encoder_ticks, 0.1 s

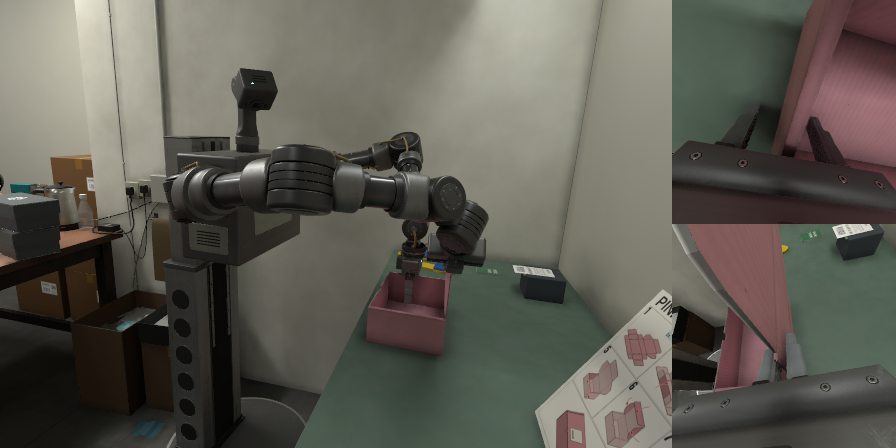R joints 104 29 -111 77 -30 48 -111, 624 -80 205, -9 78 -62, 99 11 0, 8. L joints 107 14 -124 103 -58 10 -1, 507 135 30, -1 0 -100, 4 -100 0, 64. Torso joints 655. Base. Camera 663 -970 493, -33 92 -23, 94 34 3
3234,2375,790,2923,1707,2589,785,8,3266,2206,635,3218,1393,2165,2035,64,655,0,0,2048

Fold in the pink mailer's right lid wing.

3233,2374,788,2922,1707,2588,783,6,3325,2222,668,3262,1362,2208,2060,64,655,0,0,2048
